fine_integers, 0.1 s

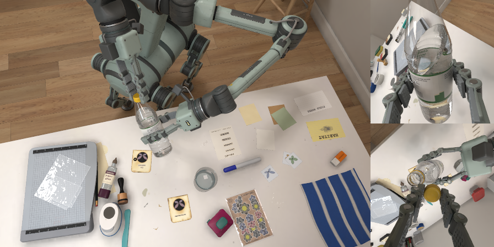R 434 286 232, 32 44 -84, -2 89 46, 30. L 471 337 103, 61 -62 -50, -78 -34 -53, 61. Camera 654 531 810, -34 -15 -93, -51 86 5
43426,28561,23209,863,27398,6677,2966,47135,33654,10288,19990,-17586,15329,6064

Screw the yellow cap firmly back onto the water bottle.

42785,28525,22492,3580,27742,7099,2017,47422,33893,10812,20400,-16808,15113,5473
